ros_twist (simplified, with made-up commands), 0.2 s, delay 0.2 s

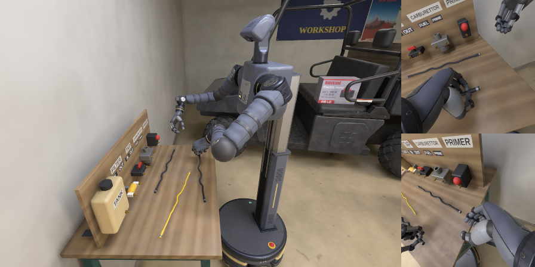R 465 -227 106, -36 68 -64, 90 8 -42, 21, tips 15 29 124, 21 65 125, 4 65 125, -12 65 122, -27 68 110. L 362 -31 33, -4 -32 -95, -100 10 0, 0, tips 18 -37 106, 19 -55 108, 7 -43 68, -10 -40 61, -21 -39 55. Base. Camera 492 964 655, -12 -89 -44, -99 15 -2

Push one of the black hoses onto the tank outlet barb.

right_twist: {linear: {x: 0.000, y: 0.000, z: 0.000}, angular: {x: 0.00, y: 0.00, z: 0.00}}
right_gripper: {position: 0.021}
right_thumb: {thumb_x: 0.000, thumb_y: 0.000, thumb_z: 0.000}
right_index: {index_x: 0.000, index_y: 0.000, index_z: 0.000}
right_middle: {middle_x: 0.000, middle_y: 0.000, middle_z: 0.000}
right_ring: {ring_x: 0.000, ring_y: 0.000, ring_z: 0.000}
right_little: {little_x: 0.000, little_y: 0.000, little_z: 0.000}
left_twist: {linear: {x: 0.017, y: 0.034, z: 0.314}, angular: {x: -0.39, y: 0.16, z: 0.03}}
left_gripper: {position: 0.001}
left_thumb: {thumb_x: 0.005, thumb_y: -0.022, thumb_z: -0.019}
left_index: {index_x: 0.005, index_y: 0.016, index_z: -0.019}
left_middle: {middle_x: 0.000, middle_y: 0.000, middle_z: -0.014}
left_ring: {ring_x: 0.000, ring_y: 0.000, ring_z: -0.008}
left_little: {little_x: -0.002, little_y: -0.005, little_z: -0.005}
cmd_vel: {linear: {x: 0.000, y: 0.000}, angular: {z: 0.00}}
